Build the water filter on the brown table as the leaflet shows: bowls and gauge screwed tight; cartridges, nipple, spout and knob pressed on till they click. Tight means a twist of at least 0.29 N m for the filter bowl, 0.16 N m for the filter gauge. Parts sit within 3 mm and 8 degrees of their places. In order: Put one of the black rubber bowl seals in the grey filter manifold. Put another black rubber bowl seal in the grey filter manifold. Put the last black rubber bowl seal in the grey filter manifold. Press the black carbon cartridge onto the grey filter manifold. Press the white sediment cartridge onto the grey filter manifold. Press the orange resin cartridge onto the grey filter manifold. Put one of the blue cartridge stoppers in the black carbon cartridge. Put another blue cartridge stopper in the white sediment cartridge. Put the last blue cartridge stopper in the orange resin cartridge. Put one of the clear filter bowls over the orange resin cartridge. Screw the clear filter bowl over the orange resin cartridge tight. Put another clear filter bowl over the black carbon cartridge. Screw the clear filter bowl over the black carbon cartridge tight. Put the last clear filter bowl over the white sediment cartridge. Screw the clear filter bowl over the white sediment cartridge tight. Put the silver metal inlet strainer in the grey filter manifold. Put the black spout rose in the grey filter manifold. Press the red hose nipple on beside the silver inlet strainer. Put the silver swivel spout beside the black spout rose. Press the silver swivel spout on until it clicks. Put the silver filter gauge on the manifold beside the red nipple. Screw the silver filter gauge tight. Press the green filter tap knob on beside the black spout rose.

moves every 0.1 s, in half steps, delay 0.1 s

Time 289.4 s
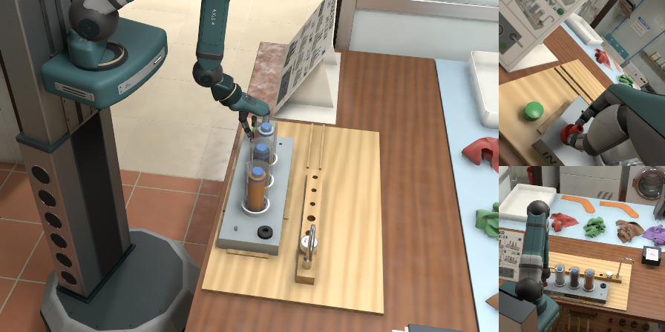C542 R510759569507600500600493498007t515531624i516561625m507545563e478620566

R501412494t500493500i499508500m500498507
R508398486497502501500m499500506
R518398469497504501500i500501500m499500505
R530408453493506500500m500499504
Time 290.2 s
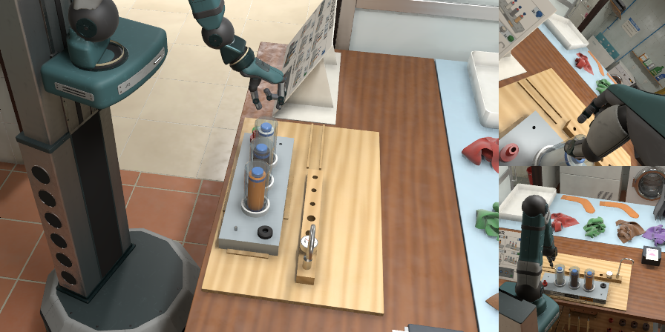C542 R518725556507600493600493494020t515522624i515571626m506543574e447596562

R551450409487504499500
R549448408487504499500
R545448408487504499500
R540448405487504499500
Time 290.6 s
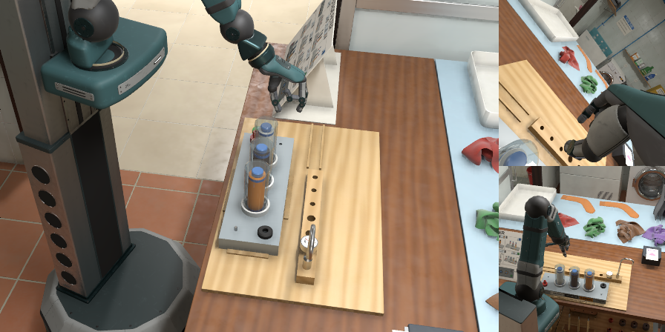C542 R529714538507599485599492491020t515522624i515571626m506543574e444595558

R534448402486504501500
R528448401486502501500
R521448401487502502500
R515448400487504502500
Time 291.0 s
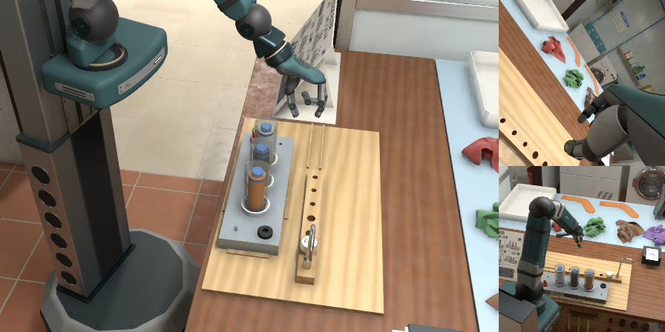C542 R537703518506597475599492490020t515522624i515571626m506543574e443595554

R509448398487504502500
R505450396487504502500
R501450396486504504500
R498450397486504504500
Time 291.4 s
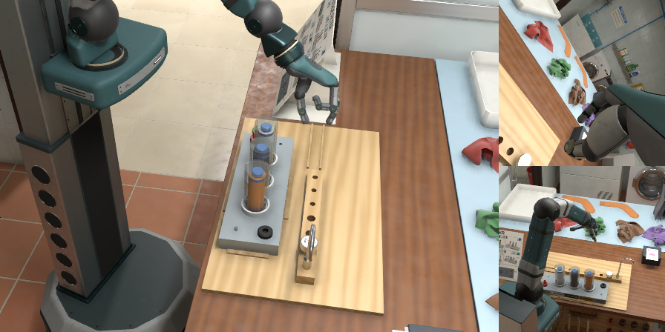C542 R539692497503594467599493488020t515522624i515571626m506543574e443596550

R495450397486504504500
R493456396486502504500
R492474395486502504500
R492504398488502505500
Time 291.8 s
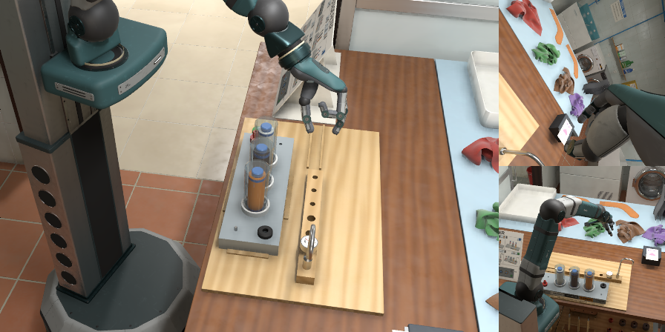C542 R539682476499591459599494486020t515522624i515571626m506543574e444598544

R494548427491502504500
R497588459
R497610485
R498614496
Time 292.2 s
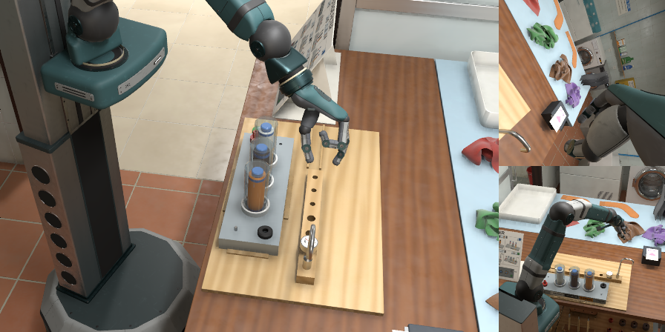C542 R538690460496588453599496485020t515522624i515571626m506543574e450604536

R499612502
R499610502
R500592500
R500570500
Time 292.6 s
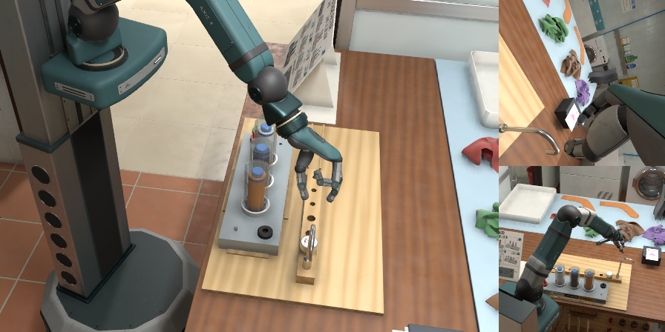C542 R538713460496588453599496485020t515522624i515571626m506543574e457612530

R499538502
R499514502
hold
hold
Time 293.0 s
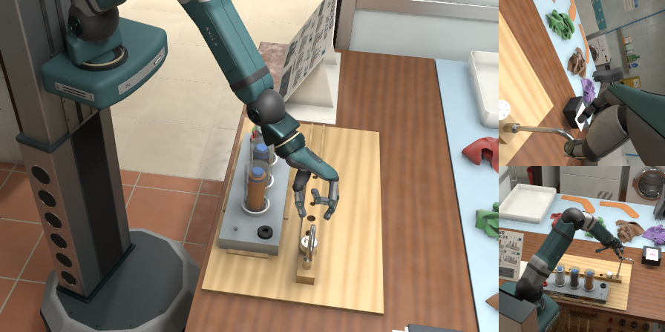C542 R537723460496588453599496485020t515522624i515571626m506543574e461616527

hold
hold
R502498501
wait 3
R497516501t500505500i500494500
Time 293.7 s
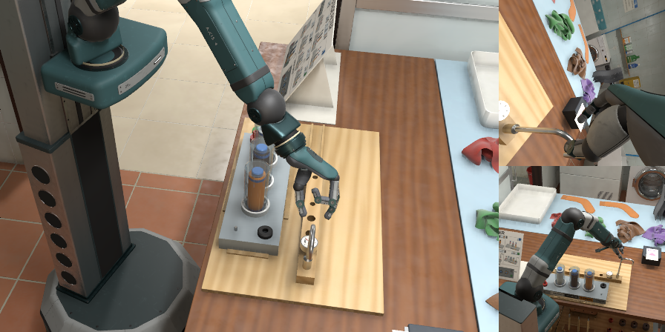C542 R538723460497588453599496485020t515522624i515571626m506543574e461616527

R497534501
R499544502t500505500i500494500
R500544500t500505500i500494500
R500540500498500499500t500504500i500494500
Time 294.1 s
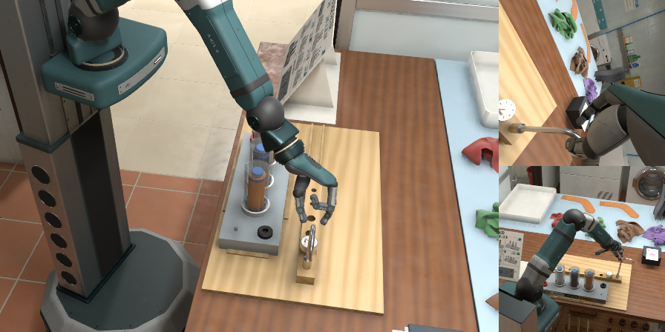C542 R537729460496588453599496485013t515527624i515566626m506543574e462619525

R499534502t500504500i500494500
R499520502t500504500i501494500
Rt500505500i501494500
R500500500t500505500i501494500
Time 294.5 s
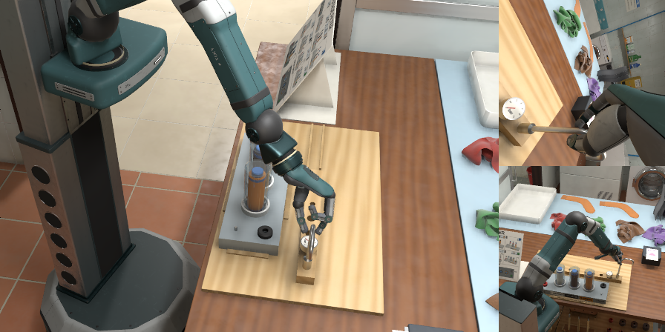C542 R537735460497588452599496485005t515531624i516559626m506543574e465623523

Rt500505500i501494500
Rt500502499i500496499
Rt501506498i501493497m500500499
Rt501510496i501489495m500500497
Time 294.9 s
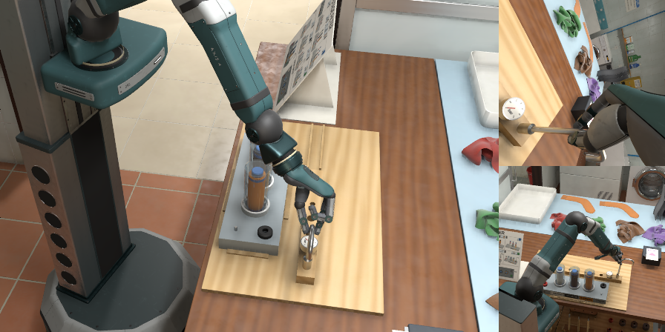C542 R537735460497588452599495485000t515534625i516555627m506543574e465623523

Rt501512496i502490496
Ri502489496m500500497
Rm500500497
R500498500m500500497
